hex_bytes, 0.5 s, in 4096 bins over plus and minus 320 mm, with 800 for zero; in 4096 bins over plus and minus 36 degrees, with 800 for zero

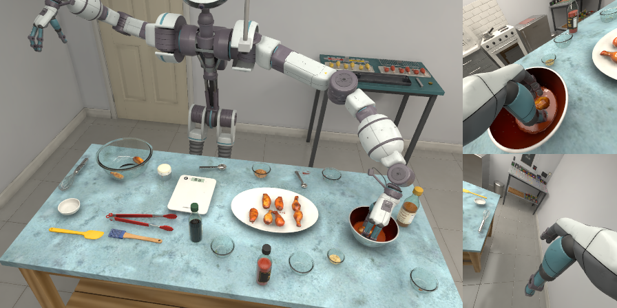R -861 611 1648, 0 100 -1, -54 -1 -84, 119, tips 21 -14 152, 30 130 154, 6 130 155. L 551 1030 873, -18 98 8, 37 -1 93, 40, tips 21 -28 153, 30 -89 154, 6 -88 154. Base. Camera 1060, 2 61 79, 100 -3 0

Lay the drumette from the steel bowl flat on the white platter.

8008008008008008000008008008008008008008008008008027FE7FC800800800C7D8047DC803800826800800830800800800800
